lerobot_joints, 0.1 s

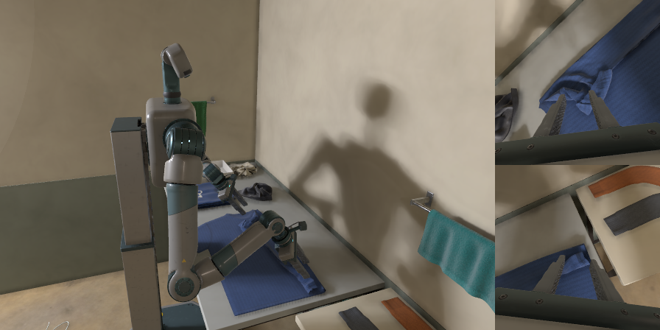R joints -11 21 7 132 -160 87 -144, 477 -353 114, 56 1 -83, -38 -89 -26, 54. L joints 23 36 -82 144 -10 -106 51, 374 135 121, 60 0 -80, -39 -87 -29, 50. Torso joints 849. Base. Camera -20 -1238 900, 27 89 -36, 96 -28 2
{"right_j1.pos": -10.5, "right_j2.pos": 20.6, "right_j3.pos": 7.0, "right_j4.pos": 131.5, "right_j5.pos": -159.9, "right_j6.pos": 86.9, "right_j7.pos": -144.1, "right_grip.pos": 42, "left_j1.pos": 22.7, "left_j2.pos": 36.0, "left_j3.pos": -82.0, "left_j4.pos": 143.7, "left_j5.pos": -10.1, "left_j6.pos": -105.9, "left_j7.pos": 51.1, "left_grip.pos": 39, "t1.pos": 848.8, "forward.pos": 0.0, "left.pos": 0.0, "turn_left.pos": 0.0}

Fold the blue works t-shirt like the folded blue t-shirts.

{"right_j1.pos": -5.2, "right_j2.pos": 20.8, "right_j3.pos": 6.3, "right_j4.pos": 129.6, "right_j5.pos": -158.2, "right_j6.pos": 95.5, "right_j7.pos": -136.1, "right_grip.pos": 42, "left_j1.pos": 28.9, "left_j2.pos": 36.5, "left_j3.pos": -80.3, "left_j4.pos": 143.3, "left_j5.pos": 3.4, "left_j6.pos": -107.5, "left_j7.pos": 44.0, "left_grip.pos": 43, "t1.pos": 849.1, "forward.pos": 0.0, "left.pos": 0.0, "turn_left.pos": 0.0}
